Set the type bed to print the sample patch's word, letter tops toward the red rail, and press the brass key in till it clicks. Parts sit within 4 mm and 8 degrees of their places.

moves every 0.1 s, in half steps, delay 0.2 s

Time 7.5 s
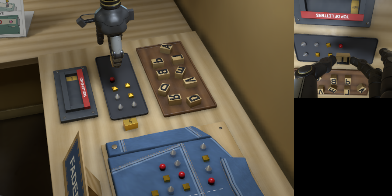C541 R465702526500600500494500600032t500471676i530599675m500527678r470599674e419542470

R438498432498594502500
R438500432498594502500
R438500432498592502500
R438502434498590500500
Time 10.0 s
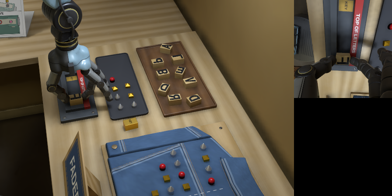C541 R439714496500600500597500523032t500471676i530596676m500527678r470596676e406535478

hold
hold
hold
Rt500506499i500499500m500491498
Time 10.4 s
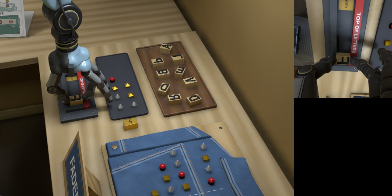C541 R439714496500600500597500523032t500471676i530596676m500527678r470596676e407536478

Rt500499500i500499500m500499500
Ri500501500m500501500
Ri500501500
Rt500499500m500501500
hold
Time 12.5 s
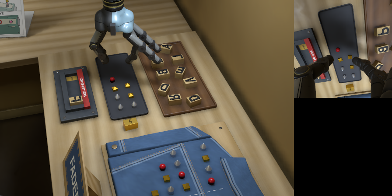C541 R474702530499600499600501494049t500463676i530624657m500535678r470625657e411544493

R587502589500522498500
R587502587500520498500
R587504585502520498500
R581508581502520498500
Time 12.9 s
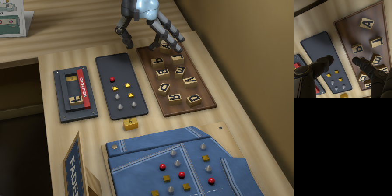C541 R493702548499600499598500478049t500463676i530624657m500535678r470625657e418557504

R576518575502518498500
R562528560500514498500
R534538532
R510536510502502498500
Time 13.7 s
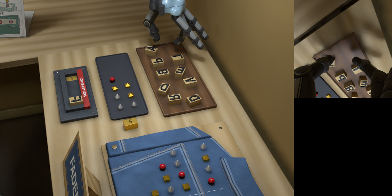C541 R510711565500600500594500465049t500463676i530624657m500535678r470625657e428578514

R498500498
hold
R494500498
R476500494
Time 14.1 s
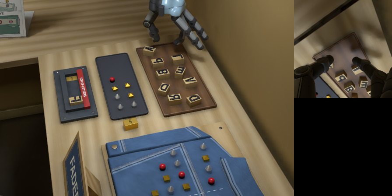C541 R510711565500600500594500465049t500463676i530624657m500535678r470625657e428578514

R458498492
R444498490
R442498488
R452498488
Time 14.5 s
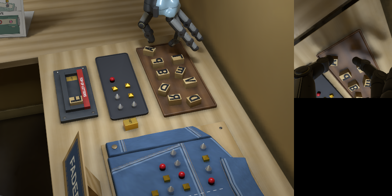C541 R502711564500600500594500465049t500463676i530624657m500535678r470625657e424573514

R468498492
R484500498
R492500500
R498500500
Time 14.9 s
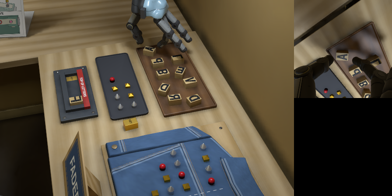C541 R495711562500600500594500465049t500463676i530624657m500535678r470625657e420568513

hold
hold
R502514496
R502528496
R502534496500502500500
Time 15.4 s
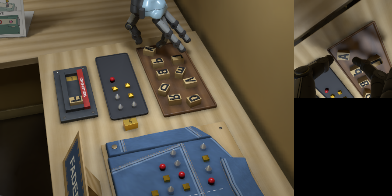C541 R495711562500600500594500465049t500463676i530624657m500535678r470625657e420568513

R500528500
R500516500
hold
R500502498
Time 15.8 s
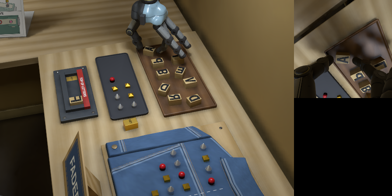C541 R495717562500600500593500464049t500463676i530624657m500535678r470625657e422572514

hold
Rt500502500m500498500
R500502500500498500500t500505500m500495500
hold
Rt500505500m500495500
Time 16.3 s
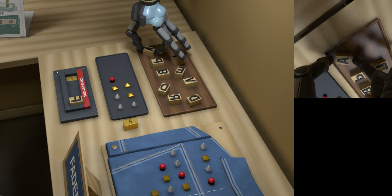C541 R495717562500600500593500464047t500463676i530624657m500534678r470625657e422572514

Rt500505500m500495500
Rt500505500m500495500
Rt500505500m500495500
Rt500501500m500499500
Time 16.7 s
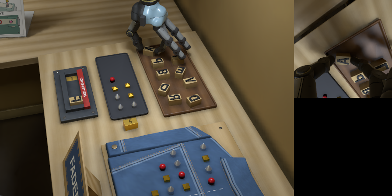C541 R495717562499600500594501465037t500467676i530624657m500528678r470625657e423572514

R502498498t500505499i500498502m500493498r500498501
R502482498t500510497i500493506m500486495r500494505
R498460496500498498500t500512496m500482494r500493506
R488436488500480498500i500492506m500483494r500492506
R476430476500456500500t500512496i500492506m500482494r500492506
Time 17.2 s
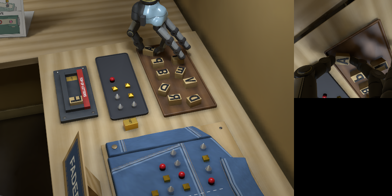C541 R495715562500600500594500465033t500469676i530620661m500526678r470621660e421569513

R462444462500432500500t500512497i500492506r500492506
R454466452500418500500i500492505r500492505
R450484450500410500500i500492505r500492505
R452494450498408502500i500493504r500492505
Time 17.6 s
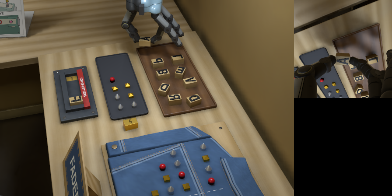C541 R489703556501600500600499500032t500470675i530611668m500526678r470612667e418557503

R452500450498408502500i500492504r500492505
R452500450500410502500r500492504
R450498450500410502500i500494503r500496502
R452498450500410500500i500494503r500497501
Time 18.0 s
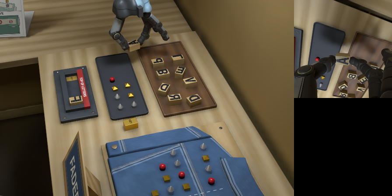C541 R479702546501600500579500561032t500470676i530601673m500526678r470602674e418549491

R452500450500410500500r500497501
R452500450500410502500
R452498450498410502500
R452498450498410502500
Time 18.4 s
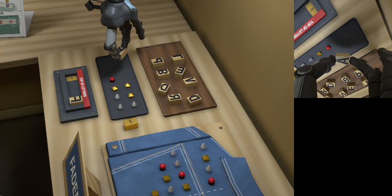C541 R469702535501600500525500597032t500470676i530595676m500526678r470596676e418544478

R450500450500410502500
R452500450500410502500
R452500450500408500500
R450500450500408500500
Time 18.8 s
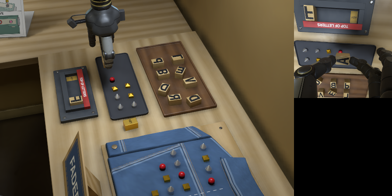C541 R459702525500600500461500592032t500470676i530595677m500526678r470595676e418540466

R450500450500410502500
R452500450500412502500
R454502452500412502500
R454502452500414500500
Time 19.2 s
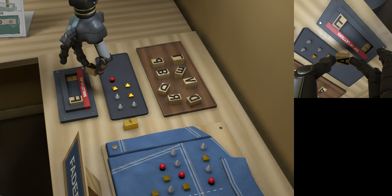C541 R449702515501600500413500549032t500470676i530595677m500526678r470595676e417538455

R456508454500416500500
R460516458500426500500
R476528474500454502500
R490536490
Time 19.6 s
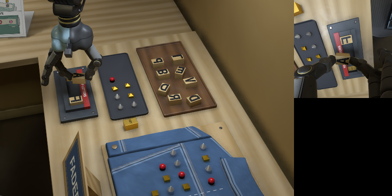C541 R439703505501600500401501489032t500470676i530595677m500526678r470595676e417537446

R498530500
R500514500498500500500
R500502500
hold
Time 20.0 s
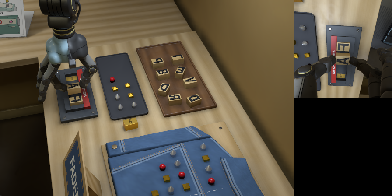C541 R437709503500600500403500476032t500470676i530595677m500526678r470595676e421540447

R500502500
hold
hold
hold
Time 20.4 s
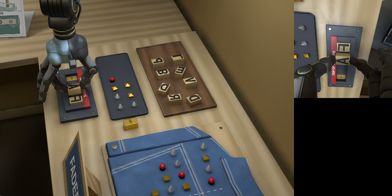C541 R437709503500600499403500476032t500470676i530595677m500526678r470595676e421540448

R500504500
R500510500
R500514500
R500514500
R500510502
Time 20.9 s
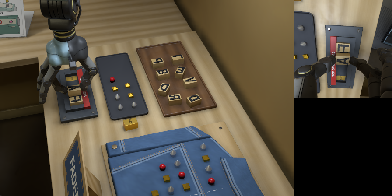C541 R437711503500600499403500476032t500470676i530595677m500526678r470595676e422541449

R500510502
R500508500
R500508498
R500506496
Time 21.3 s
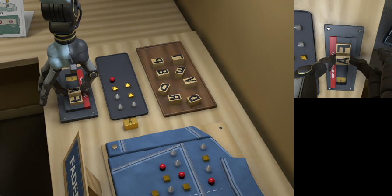C541 R437714503500600499403500476032t500470676i530595677m500526678r470595676e424542451

R500504496
hold
hold
Rt500509498m500486496r500499500
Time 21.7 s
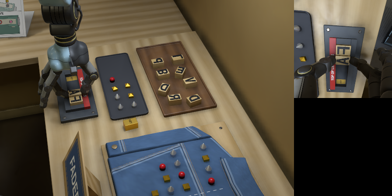C541 R437714503500600499403500476032t500470676i530595677m500526678r470595676e424543451

R500500500502498500500t500503499m500495499r500499500
Rt500499500m500501500r500501500
R500500498500502500500r500501500
Rt500499500
Rt500499500m500500499
Rt500497500m500502500
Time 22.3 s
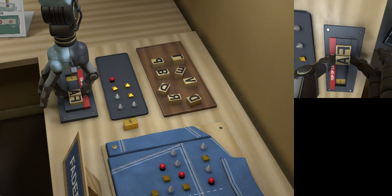C541 R437714502500600500403500476036t500469676i530595677m500528678r470596676e424543451

Rt500493500i500510495m500507500r500509495
Rt500493500i500517491r500517491
R502492500i500523486r500520488
R504470500t500499500i500518487r500517488
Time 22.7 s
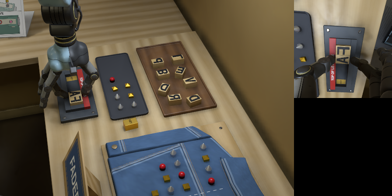C541 R437714502500600500403500476044t500465676i530600674m500532678r470600674e424543451

R522450498500498500500t500501500i500510492r500512490
R562446494500496500500i500505496r500508493
R600456493500494500500r500505496
R622472493500492500500t500501500
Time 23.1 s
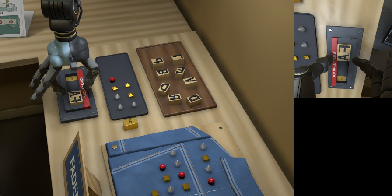C541 R440707502500600500403500475050t500462676i530617663m500535678r470621660e421540443

R628484493500492500500i500505496
R630494491502492500500i500504496
R632498491502492500500
R632500491500492498500
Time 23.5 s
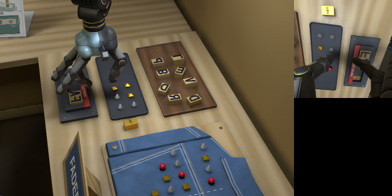C541 R465702501500600499405499470049t500463676i530623659m500535678r470625657e429548432

R632500491500492498500
R630502493500492498500
R628502491500492498500
R626504493500492496500
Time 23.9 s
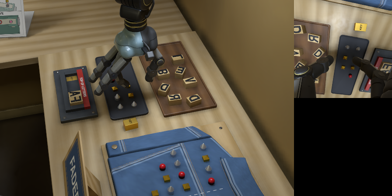C541 R492702498499600500407499464049t500463676i530625657m500535678r470624657e440561428

R622508493500494496500
R614516493500494496500
R594526493500494498500
R552536496
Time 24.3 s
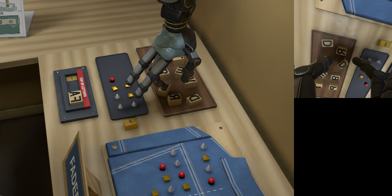C541 R518703496499600500409499459049t500463676i530625657m500535678r470624657e450575428

R516538500
R498526504
R498512502
hold
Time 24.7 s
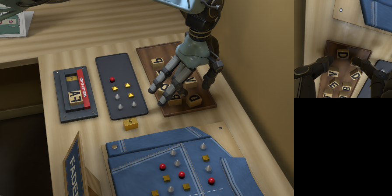C541 R527710496499600500410499457049t500463676i530625657m500535678r470624657e454582430

hold
hold
R498514500500498500500
R498528498
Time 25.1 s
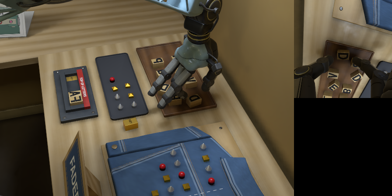C541 R527710496500600500410500457049t500463676i530625657m500535678r470624657e454582430

R498534498500498500500
R498528500
R498516502
hold
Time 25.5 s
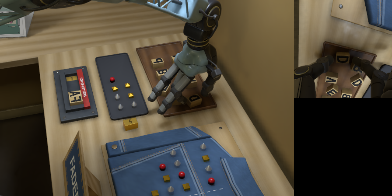C541 R527716496500600500410500456049t500463676i530625657m500535678r470624657e455585430

hold
hold
R500500500500498500500t500503500m500497500
Rt500505500m500495500
Rt500505500
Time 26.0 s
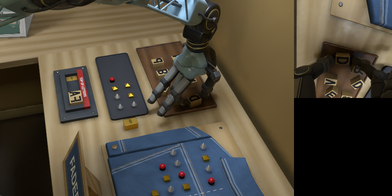C541 R527717496500600500410500456049t500463676i530625657m500535678r470624657e455585430

R500498500500502500500t500505500m500495500
Rt500505500m500495500
Rt500505500m500495500
Rt500501500m500499500
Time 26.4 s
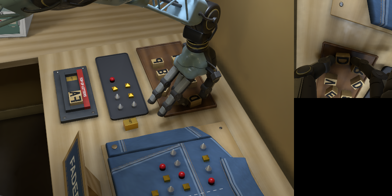C541 R527717496500600500410500456037t500469676i530625657m500529678r470624657e455585430

R500496500t500504499i500498502m500493498r500498502
R500480500t500508497i500493506m500486495r500493506
R496460500t500511496i500493506m500482494
R474442504i500492506r500492506
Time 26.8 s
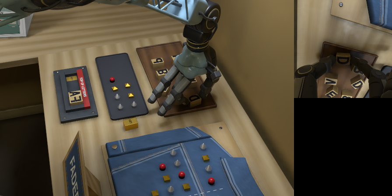C541 R527716496500600500410500456034t500470676i530622659m500527678r470622659e455585430

R446436508500504500500t500512497i500492506m500483495r500492506
R414448511500506500500t500511497i500492506r500492506
R390466515500508500500i500492505r500492505
R378482519500508500500i500492505r500492505e454432502
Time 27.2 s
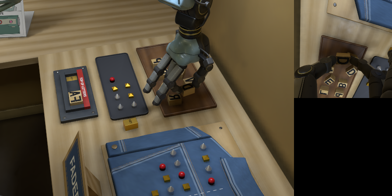C541 R517704497501600500409501458033t500471675i530613666m500527678r470612667e448572429

R376490519500508502500i500492505r500492505
R376498517500508502500i500492505r500492505
R376500517500508502500i500492504r500494503
R374500519500508502500
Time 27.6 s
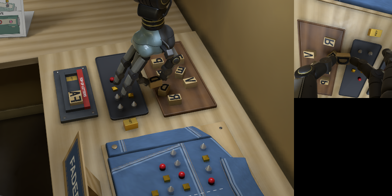C541 R492702501501600500407501464033t500471675i530603673m500527678r470603673e438558430

R376500519500508502500i500496502
R376500519500508502500i500497501r500497501
R378500517500508504500
R380502517500508504500i500498501r500496501
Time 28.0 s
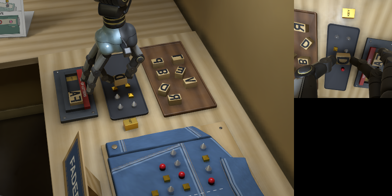C541 R466702505502600500405502470033t500471675i530597676m500527678r470598675e428547437

R386508517500508502500
R396518515498506502500
R412530513498506502500
R448538508
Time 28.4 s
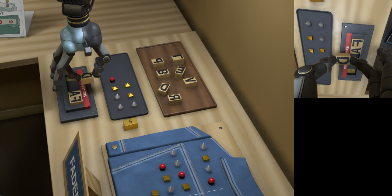C541 R442704509501600500403501475032t500471675i530595676m500527678r470594676e420539447

R480538504
R498528500
R502516498
hold
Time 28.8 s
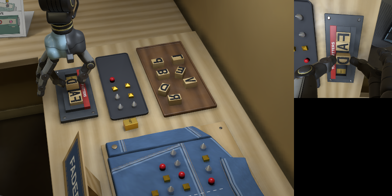C541 R435711510500600499403500477032t500471675i530595676m500527678r470594676e422542454

hold
hold
R502502498
R504504498
R504506498
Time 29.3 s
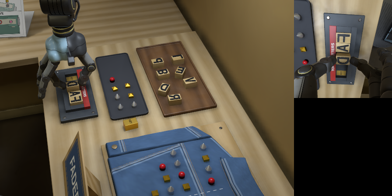C541 R435712510500600499403500476032t500471675i530595676m500527678r470594676e423542454

R502508498
R500508500
R500508500
R500506498
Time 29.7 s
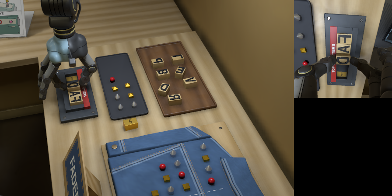C541 R436713509500600499403500476032t500471675i530595676m500527678r470594676e424543455

R500504496
R500502496
hold
hold
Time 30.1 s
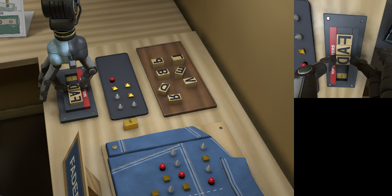C541 R436714509500600499403500476032t500471675i530595676m500527678r470594676e424544456

hold
R500500500502498500500t500506499m500491498
Rt500499500m500499500
Rm500501500
hold
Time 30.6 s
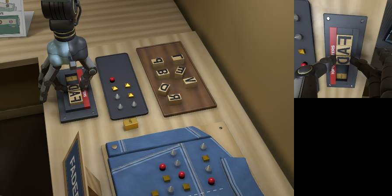C541 R436714509500600500403500476034t500471676i530595676m500528678r470594676e424544455

Rt500499500
Ri500502499m500501500r500502499
Rt500495500i500504498m500505500r500504498
Rt500493500i500516491m500506500r500514493
Rt500492500i500519489r500522488
Rt500496500i500519488m500502500r500520488
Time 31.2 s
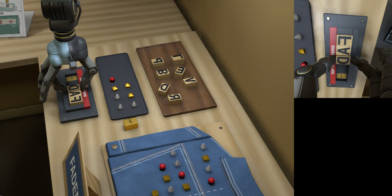C541 R436714509500600500403500476041t500467676i530597675m500532678r470597675e424544455

R500490500500502500500t500499500i500514490r500514489
R502468500500504500500t500501500i500510492r500509493
R522448506500516500500r500506495
R556444514500542500500
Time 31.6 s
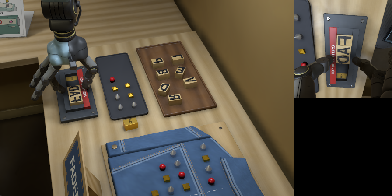C541 R436713509500600500403500476049t500462676i530620661m500535678r470619661e423542453

R590454525500566500500i500502498r500501499
R610472531500582500500
R620488533500588500500
R624498533500590500500
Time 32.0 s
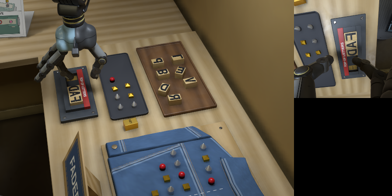C541 R449703512500600500401500510048t500463676i530624658m500535678r470624657e422541451

R622500533500590500500
R620500533498590498500
R622500533498590498500
R624500535500590498500
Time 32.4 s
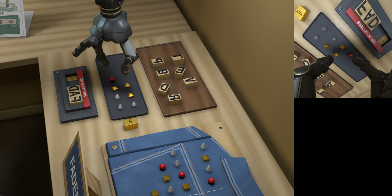C541 R474702519499600500427499569048t500463676i530625657m500535678r470624657e429548458

R622500533500588498500
R620502531500588498500
R614508531500584498500
R608518529500578498500
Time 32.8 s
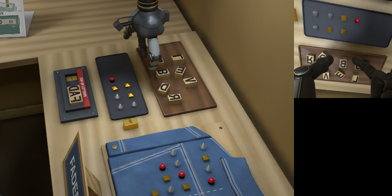C541 R500702526499600500483500599048t500463676i530625657m500535678r470624657e436558469

R582528523500560498500
R542538512500532496500
R510536502
R500524498
